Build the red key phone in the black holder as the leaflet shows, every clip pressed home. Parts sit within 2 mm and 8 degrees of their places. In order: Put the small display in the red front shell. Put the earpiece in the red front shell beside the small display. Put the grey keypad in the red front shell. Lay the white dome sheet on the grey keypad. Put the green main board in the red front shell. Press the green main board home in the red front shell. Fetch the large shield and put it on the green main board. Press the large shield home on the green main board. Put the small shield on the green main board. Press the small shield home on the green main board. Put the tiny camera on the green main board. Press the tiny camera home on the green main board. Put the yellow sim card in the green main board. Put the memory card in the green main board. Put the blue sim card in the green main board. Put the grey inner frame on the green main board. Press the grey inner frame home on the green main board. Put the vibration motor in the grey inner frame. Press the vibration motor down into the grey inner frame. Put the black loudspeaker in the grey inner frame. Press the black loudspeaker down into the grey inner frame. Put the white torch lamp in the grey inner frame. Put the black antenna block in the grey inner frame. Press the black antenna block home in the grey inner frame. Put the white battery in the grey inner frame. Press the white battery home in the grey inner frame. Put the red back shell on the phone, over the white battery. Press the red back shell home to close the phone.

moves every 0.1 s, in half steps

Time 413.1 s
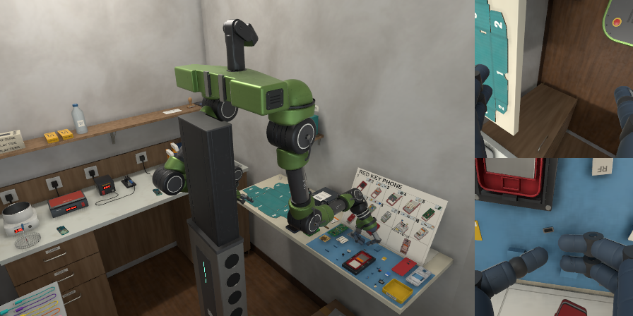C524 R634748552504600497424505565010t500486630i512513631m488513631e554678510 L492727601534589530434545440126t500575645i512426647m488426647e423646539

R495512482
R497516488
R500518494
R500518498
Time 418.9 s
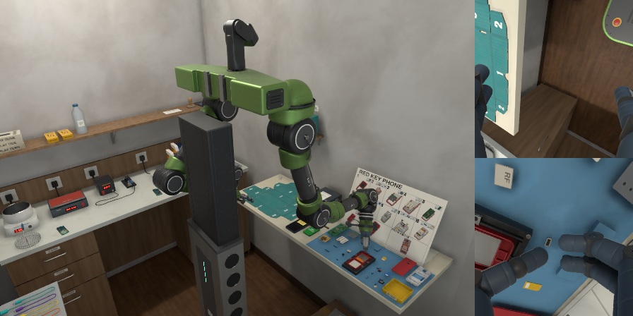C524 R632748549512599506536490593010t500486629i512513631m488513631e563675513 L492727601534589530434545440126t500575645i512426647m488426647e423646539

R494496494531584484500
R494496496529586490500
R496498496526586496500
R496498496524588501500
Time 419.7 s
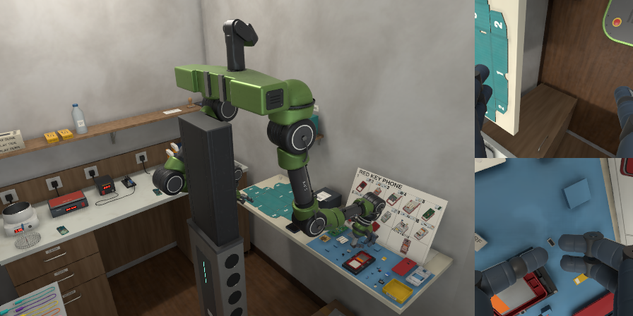C524 R632747548526596513591472530010t500486629i512513631m488513631e558677506 L492727601534589530434545440126t500575645i512426647m488426647e423646539

R498498498508586529500
R500498498504582534500
R500498496500580540500
R500500496498578542500
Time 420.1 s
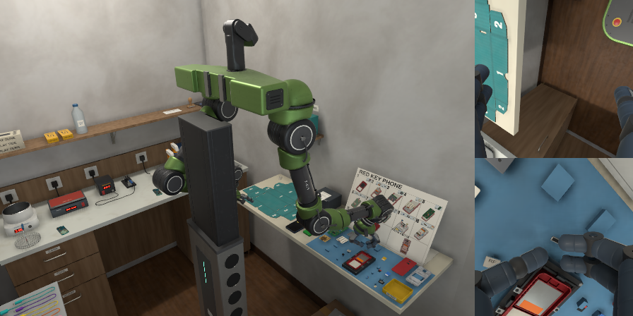C524 R632747547513599506597488481010t500486629i512513631m488513631e563676507 L492727601534589530434545440126t500575645i512426647m488426647e423646539

R500500496496578540500
R498504496498576530500
R496506496499572518500
R496506498500552508500
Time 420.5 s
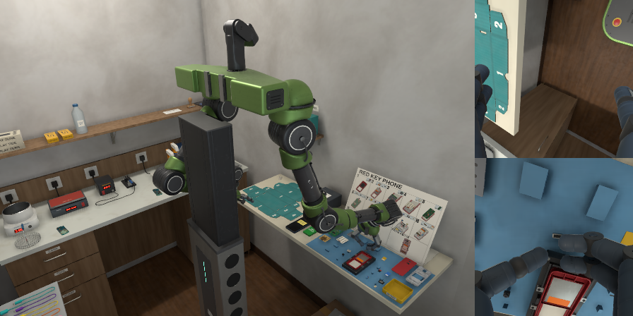C524 R632748547497600503583504444010t500486629i512513631m488513631e568675507 L492727601534589530434545440126t500575645i512426647m488426647e423646539

hold
hold
hold
R500500500500502500500
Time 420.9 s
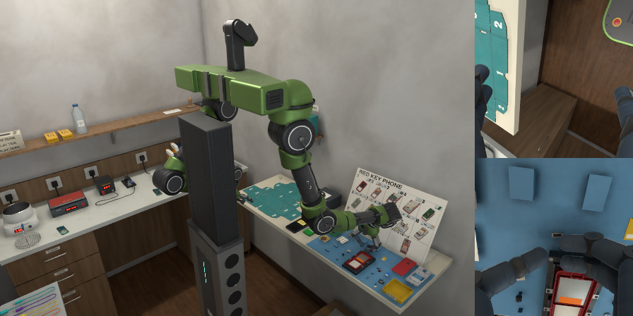C524 R631748547496600503574505433010t500486629i512513631m488513631e567675506 L492727601534589530434545440126t500575645i512426647m488426647e423646539

hold
hold
R500496500500472500500
R500494500500446498500
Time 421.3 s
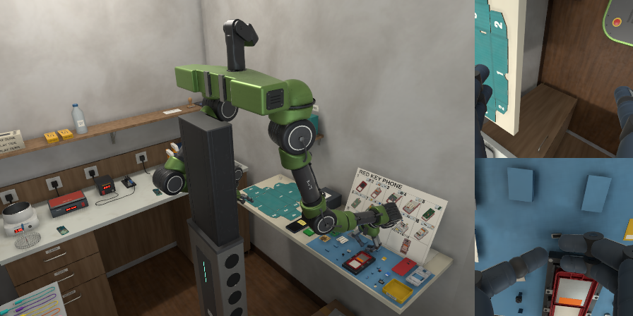C524 R631748547496600503574505433010t500486629i512513631m488513631e567675506 L492727601534589530434545440126t500575645i512426647m488426647e423646539

R500494502501426486500
R500494504504422472500
R498496504504420462500
R496496502504420458500
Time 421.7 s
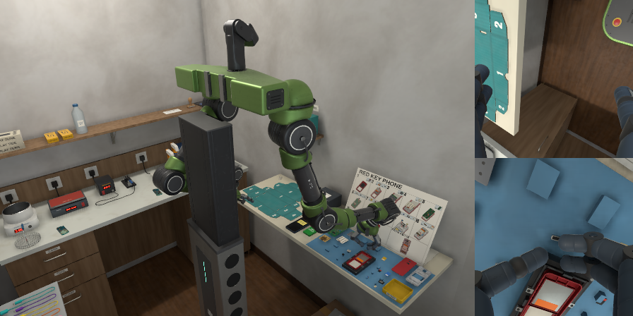C524 R632748547505600504595496468010t500486629i512513631m488513631e567675507 L492727601534589530434545440126t500575645i512426647m488426647e423646539

R496494500500418458500
R498496500498416464500
R498496500492412469500
R502498502489410475500
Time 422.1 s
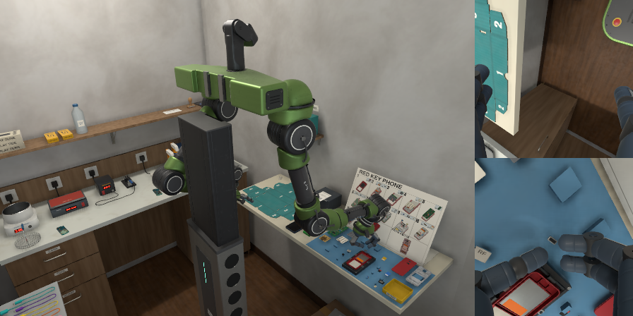C524 R632747547521597510597478505010t500486629i512513631m488513631e560677506 L492727601534589530434545440126t500575645i512426647m488426647e423646539

R502498502485410481500
R502498502483410487500
R502496502478410493500
R502496502476410497500
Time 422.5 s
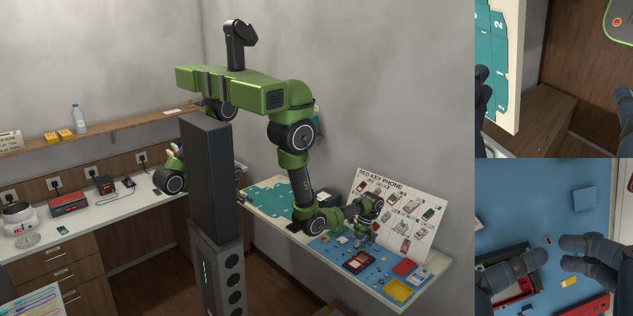C524 R633747548525596515578471555010t500486629i512513631m488513631e558677507 L492727601534589530434545440126t500575645i512426647m488426647e423646539

R504496502474412504500
R504498504471412510500
R504498504467416518500
R504498506465418522500
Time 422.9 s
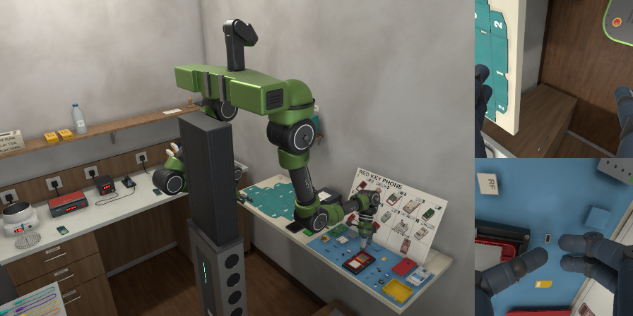C524 R633747548516598510545484588010t500486629i512513631m488513631e561676511 L492727601534589530434545440126t500575645i512426647m488426647e423646539

R506498504467418524500
R506498506469418524500
R504498504477414517500
R502498502485412509500
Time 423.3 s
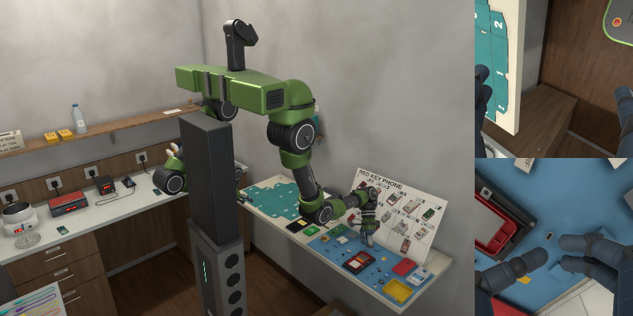C524 R634747549502600497505503600010t500486629i512513631m488513631e566673517 L492727601534589530434545440126t500575645i512426647m488426647e423646539

R502500502494408504500
R500502500498408502500
R500504500498412500500
R500506500500422500500
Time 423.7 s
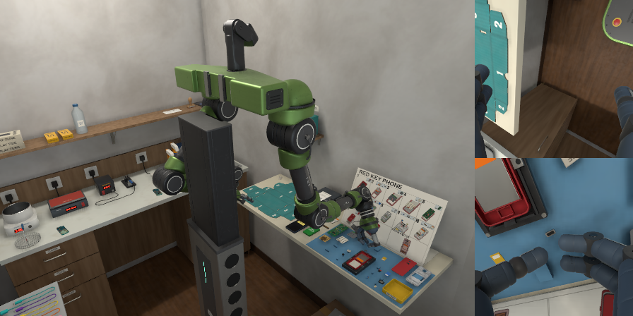C524 R634747549502600495458505591010t500486629i512513631m488513631e561676514 L492727601534589530434545440126t500575645i512426647m488426647e423646539

R500506500500444498500
hold
hold
hold
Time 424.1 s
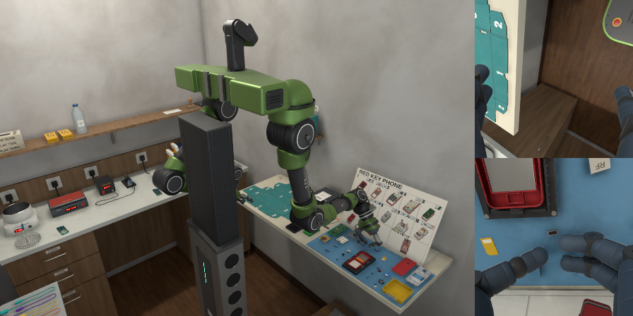C524 R635748549503600496438505578010t500486629i512513631m488513631e557677511 L492727601534589530434545440126t500575645i512426647m488426647e423646539

hold
hold
R496504498500500500500
R494508496
R492514496
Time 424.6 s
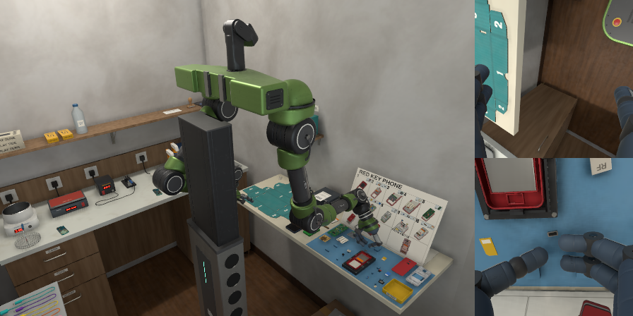C524 R635748549504600496438505578010t500486629i512513631m488513631e556677511 L492727601534589530434545440126t500575645i512426647m488426647e423646539

R494516498
R496518498
R498518500
R500514500
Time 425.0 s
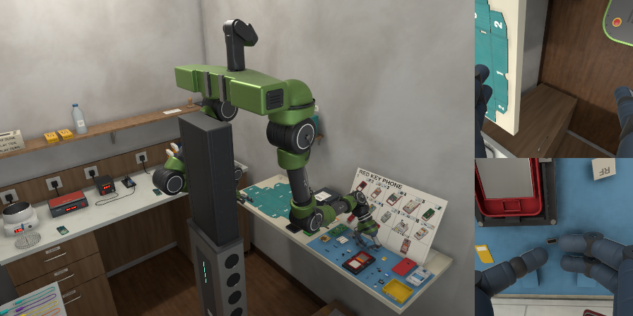C524 R634751549503600496437505578010t500486629i512513631m488513631e556677511 L492727601534589530434545440126t500575645i512426647m488426647e423646539

R500510500
hold
hold
hold
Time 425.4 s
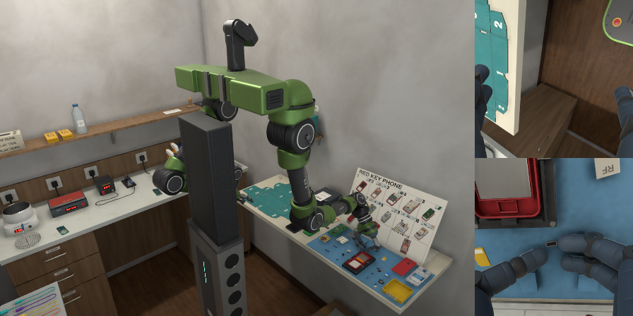C524 R634753549503600496438505578010t500486629i512513631m488513631e557677511 L492727601534589530434545440126t500575645i512426647m488426647e423646539

hold
R498504498
R498508498
hold
hold
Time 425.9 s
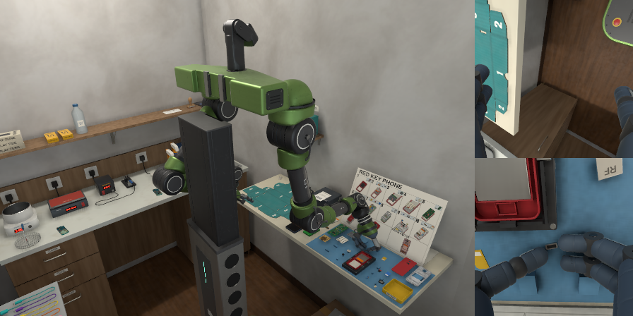C524 R634753548503600496437505578010t500486629i512513631m488513631e557677511 L492727601534589530434545440126t500575645i512426647m488426647e423646539

hold
Rt500504500i500495500m500495500
Rt500505500
Rt500505500i500495500m500495500
Rt500505500i500495500m500495500
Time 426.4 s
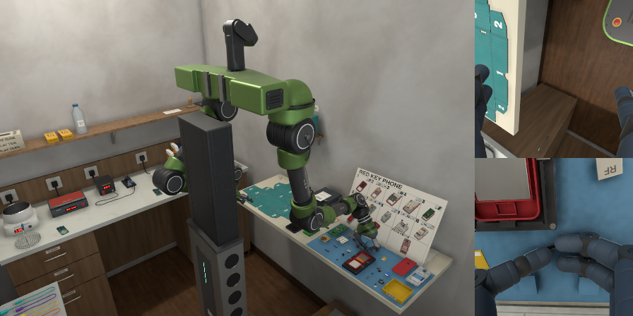C524 R634753548503600496438505578002t500490630i512509631m488508631e557677511 L492727601534589530434545440126t500575645i512426647m488426647e423646539

Rt500501500i500499499m500498500
Rt500502498i500497498m500499499
Rt500503497
Ri500495498m500499499
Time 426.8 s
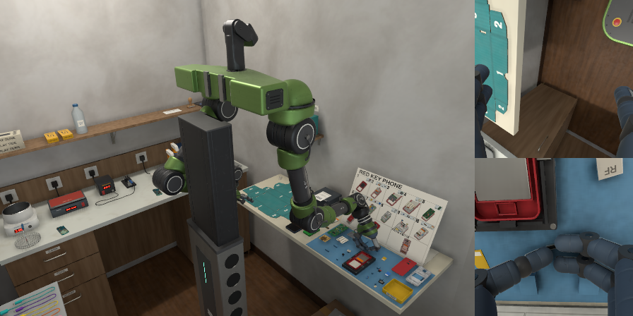C524 R634754548503600496438505578000t500491629i512509631m488506630e557677511 L492727601534589530434545440126t500575645i512426647m488426647e423646539

Rt500503499
R500498500
R500494500
R500488500
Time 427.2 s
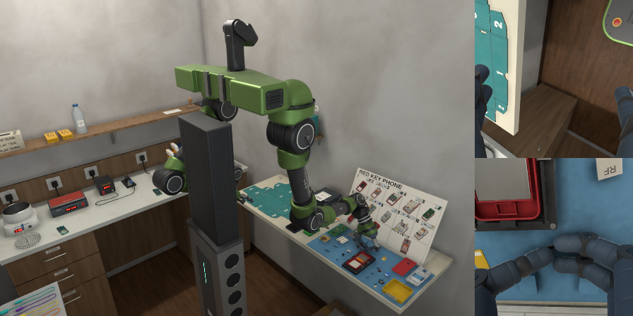C524 R634753548503600496438505578000t500490630i512508631m488506630e557677511 L492727601534589530434545440126t500575645i512426647m488426647e423646539

R500484500
hold
hold
hold
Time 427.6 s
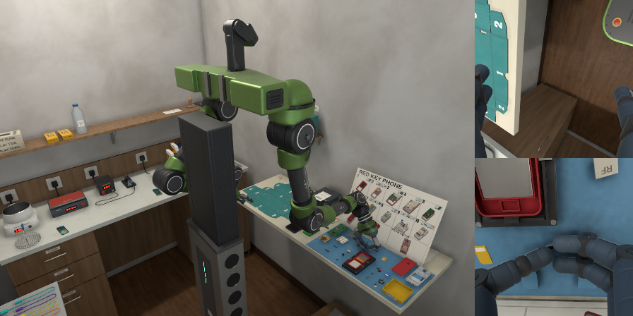C524 R634751549503600496437505578000t500490630i512508631m488506630e556677511 L492727601534589530434545440126t500575645i512426647m488426647e423646539

hold
hold
R497488490500506500500
R493476480500512500500
R486470461500524500500
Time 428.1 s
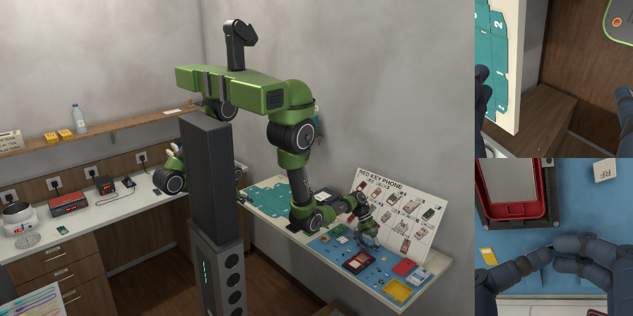C524 R634750547503600496440505580000t500490630i512508631m488506630e556677510 L492727601534589530434545440126t500575645i512426647m488426647e423646539

R481470449500530500500
R479480445500534500500
R481488449500530500500
R486498461500524500500
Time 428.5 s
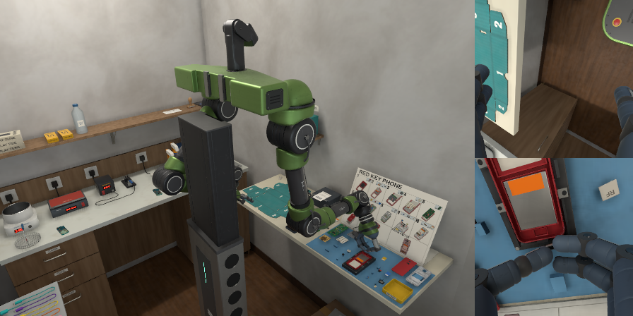C524 R631747539503600496454505589000t500490630i512508631m488506630e553678507 L492727601534589530434545440126t500575645i512426647m488426647e423646539

R490504471500516502500i500498499
R495506484
hold
R498502496498502500500
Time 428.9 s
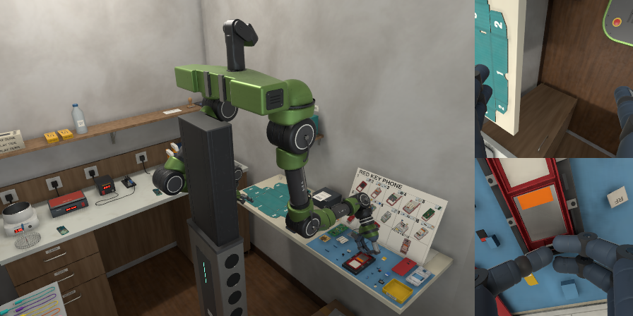C524 R630747536502600496459505591000t500490630i512508631m488506630e552679506 L492727601534589530434545440126t500575645i512426647m488426647e423646539

hold
hold
hold
R500500500500502500500
R500500500502504500500
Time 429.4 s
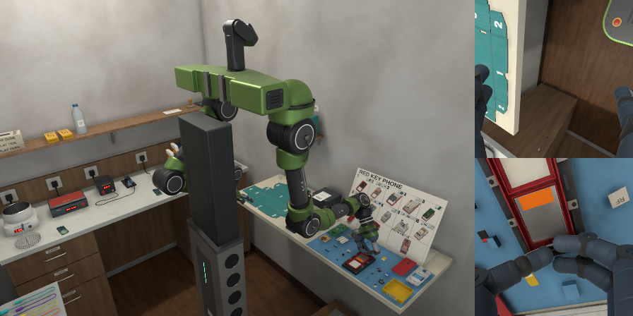C524 R630748536502600495459505591000t500490630i512508631m488506630e552679506 L492727601534589530434545440126t500575645i512426647m488426647e423646539

R500502500
hold
R500502498
Ri500499500
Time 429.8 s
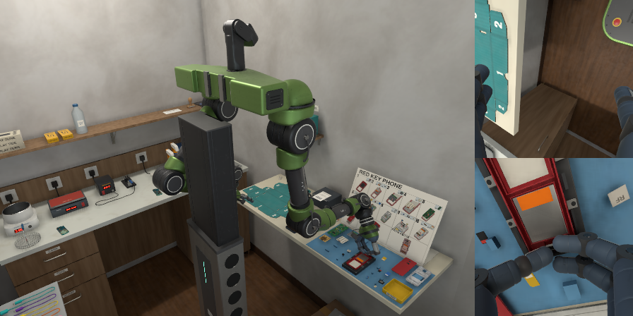C524 R630748536502600496461505592000t500490630i512508631m488506630e553678506 L492727601534589530434545440126t500575645i512426647m488426647e423646539

Rt500501499
R498500500t500499500i500501500m500501500
Rt500497500i500502500m500503500
Rt500496500i500504500m500504500
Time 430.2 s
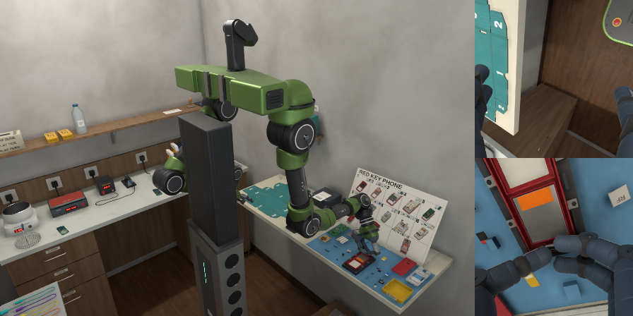C524 R630748536502600496461505592002t500489630i512509631m488507630e553678506 L492727601534589530434545440126t500575645i512426647m488426647e423646539

Rt500497500m500504500
Rt500499500m500504501
hold
hold
hold
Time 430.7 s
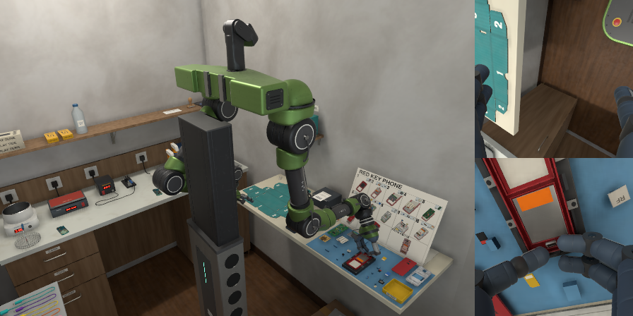C524 R630748536502600496461505592007t500487630i512512631m488511631e553678506 L492727601534589530434545440126t500575645i512426647m488426647e423646539

R500494500
R498490500t500497500i500503500m500504500
R494490506510500503500
R489492511518500507500m500503500
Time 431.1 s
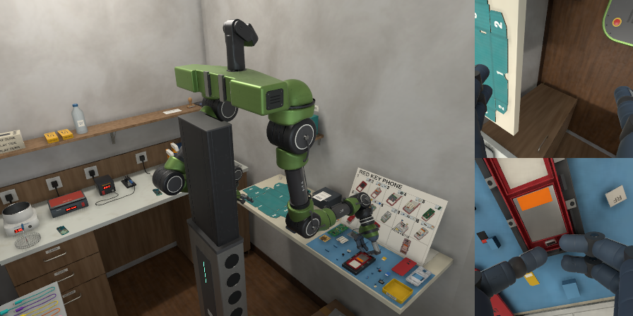C524 R630747537501600497461503592012t500485630i512514631m488514631e552679506 L492727601534589530434545440126t500575645i512426647m488426647e423646539

R487498515522500509500
R487504513520500507500
R489510509514500505500
R494514506
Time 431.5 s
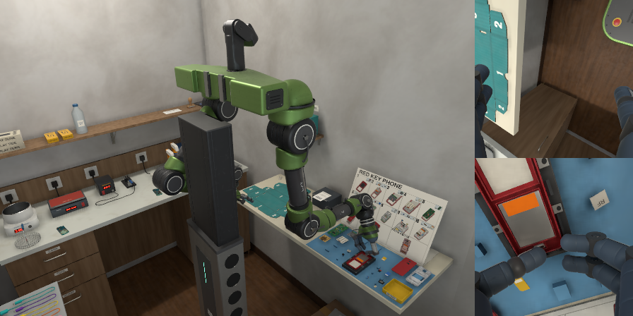C524 R628747539497600506461493592014t500484630i512515631m488515631e551679504 L492727601534589530434545440126t500575645i512426647m488426647e423646539

R498516502
R498518500
R498518500
Rt500498502
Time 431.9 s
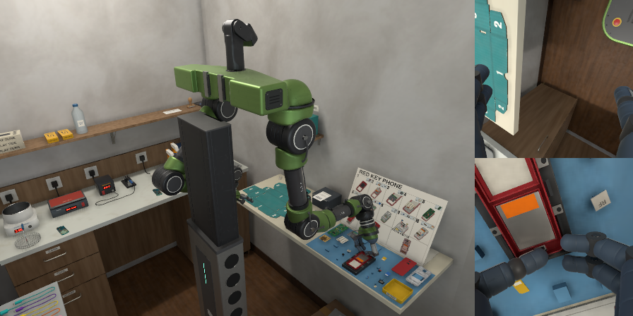C524 R628749539498600508461492592012t500486627i512515631m488515631e551679504 L492727601534589530434545440126t500575645i512426647m488426647e423646539

Rt500497503
hold
Rt500496504
Rt500496505
R498512502t500495505
R498508502t500495506
R498502502t500494506
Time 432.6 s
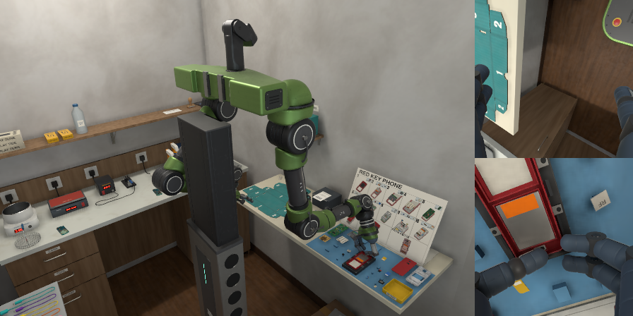C524 R628748539498600508461492592012t500486628i512515631m488515631e551679504 L492727601534589530434545440126t500575645i512426647m488426647e423646539

R498498502t500494506
R498498500
R498498500
R500496498
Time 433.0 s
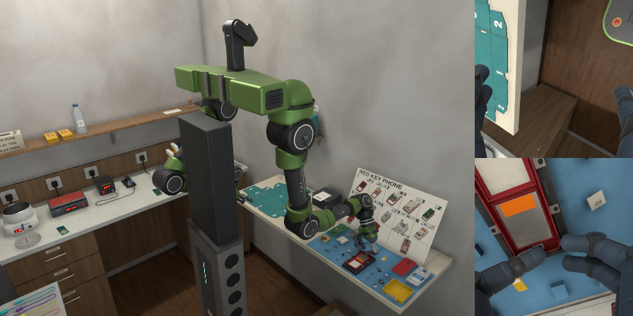C524 R628747539497600508461492592014t500483631i512515631m488515631e551679504 L492727601534589530434545440126t500575645i512426647m488426647e423646539

R502494492
R505490484
Rt500498501
R503492490t500502498
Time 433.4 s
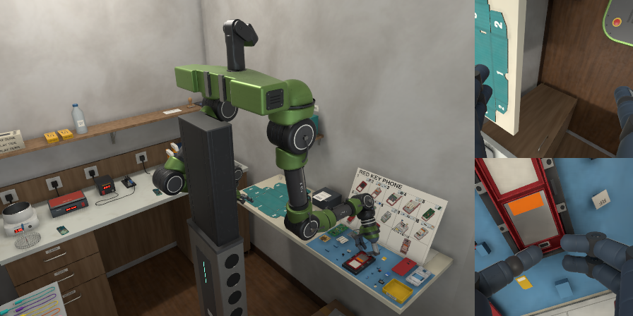C524 R628746538497600508461491592017t500480633i512515631m488515631e551679504 L492727601534589530434545440126t500575645i512426647m488426647e423646539

Rt500503497
Rt500503497
Rt500502498
hold
R500500502
R499498516500498500500
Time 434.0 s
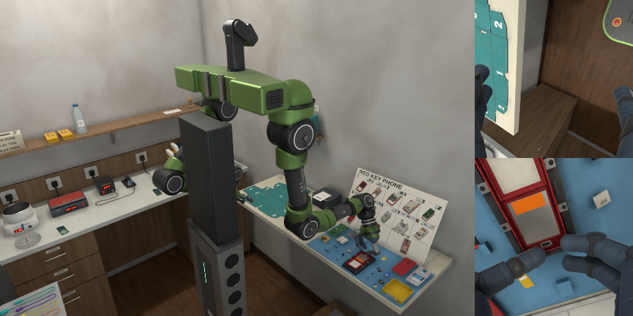C524 R628746537497600508461491592014t500483630i512515631m488515631e551679504 L492727601534589530434545440126t500575645i512426647m488426647e423646539

R498496534498496500500t500496500i500504500m500504500
R496494564494490498500t500488500i500513500m500513500
R495492588492488498500m500512500
R494494612490484495500
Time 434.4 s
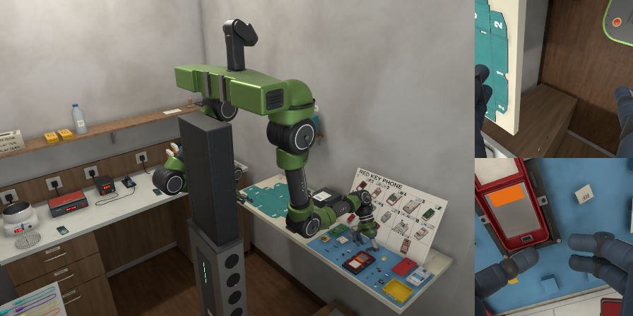C524 R628745544497600506457494590032t500475630i512524631m488524631e553678507 L492727601534589530434545440126t500575645i512426647m488426647e423646539

R493494626490482495500
R493496628490480493500
R493498620492482496500
R494500600494484496500
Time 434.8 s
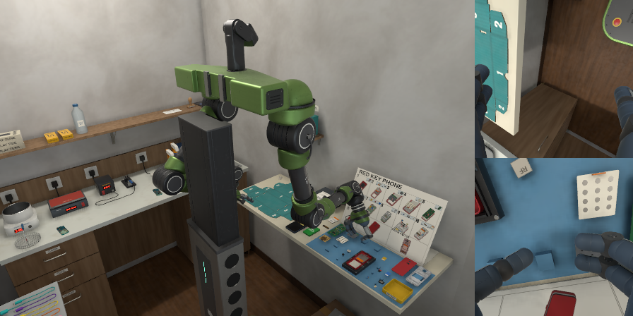C524 R627745563500600500449500586039t500472630i512528631m488527631e559675517 L492727601534589530434545440126t500575645i512426647m488426647e423646539

R496502576496488496500
R497506552496492498500
R496508534
R497506518
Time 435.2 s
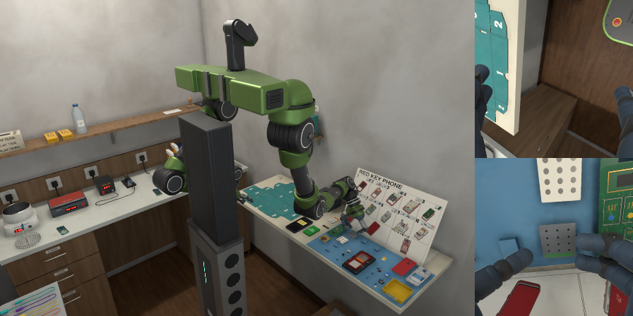C524 R627746573501600497444503583039t500472630i512528631m488527631e562673524 L492727601534589530434545440126t500575645i512426647m488426647e423646539

hold
hold
R498500500
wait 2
R500512500
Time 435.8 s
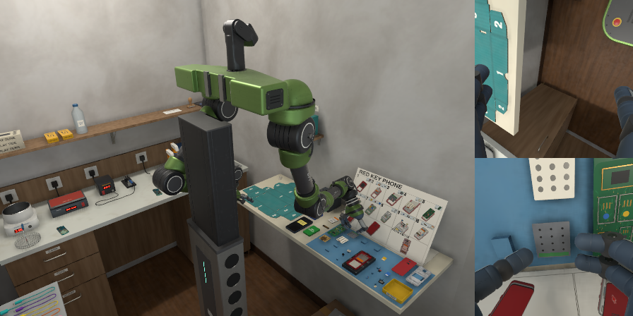C524 R627746575501600497444503583039t500472630i512528631m488527631e563672525 L492727601534589530434545440126t500575645i512426647m488426647e423646539

R500524498500500498500
R502530498
R500528498
R500520500
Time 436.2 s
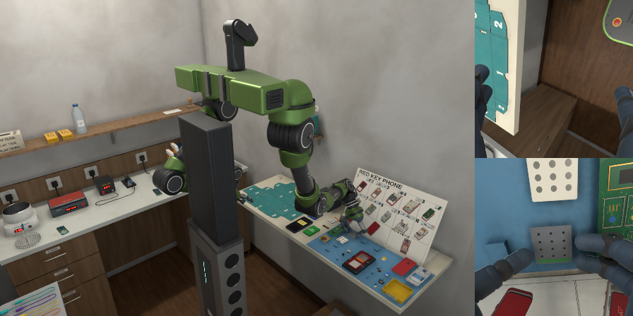C524 R627750575502600497444503583039t500472630i512528631m488527631e563672526 L492727601534589530434545440126t500575645i512426647m488426647e423646539

R500512500
R500506500
hold
hold
